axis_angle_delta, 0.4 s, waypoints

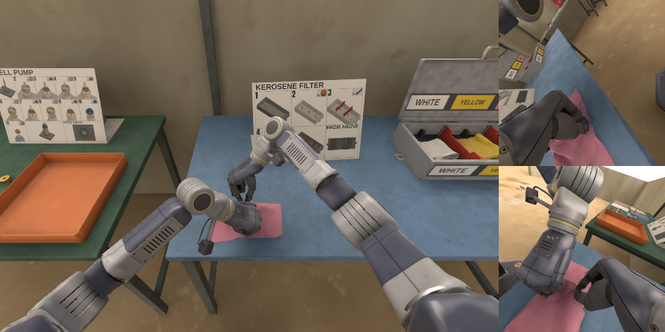R 511 19 62, -34 -4 -94, -13 99 0, 0, tips 14 36 125, 17 49 125, 6 45 63, -11 43 56, -22 42 51. L 435 7 16, 18 1 -98, -1 100 1, 0, tips 14 -40 126, 16 -52 126, 6 -44 64, -10 -41 57, -22 -41 52. Base. Head 0 45. Camera 115 0 616, 70 0 -71, 0 -100 0

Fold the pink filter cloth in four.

right position: -0.1 -0.1 0.1; rotation: -0.02 -0.88 -0.47 1.0; thumb: 0.4 2.7 -1.1; index: 0.5 -2.5 -1.3; middle: 0.0 0.0 0.0; ring: 0.0 0.0 0.0; little: 0.0 0.0 0.0
left position: 0.0 0.1 0.7; rotation: -0.13 -0.99 0.00 1.7; thumb: 0.4 -3.1 -1.3; index: 0.5 2.7 -1.3; middle: 0.0 -0.1 -0.1; ring: -0.1 -0.3 -0.1; little: 0.0 0.0 0.0
